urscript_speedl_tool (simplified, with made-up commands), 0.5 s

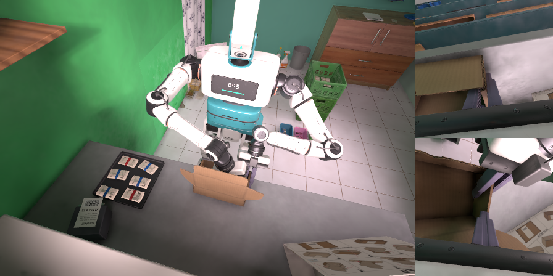R 163 796 407, 48 86 -15, 83 -50 -25, 0. L 187 854 450, -16 82 -54, 96 1 -28, 12. Base. Camera 878, 1 75 66, 100 -2 0

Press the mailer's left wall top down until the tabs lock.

right: speedl(in_tool([0.000, 0.024, -0.038, 0.00, 0.00, 0.00]), a=5)
right: rq_move(255)
left: speedl(in_tool([0.000, -0.001, 0.000, 0.00, 0.01, 0.01]), a=5)
left: rq_move(240)
set_base([0.000, 0.000, 0.000])
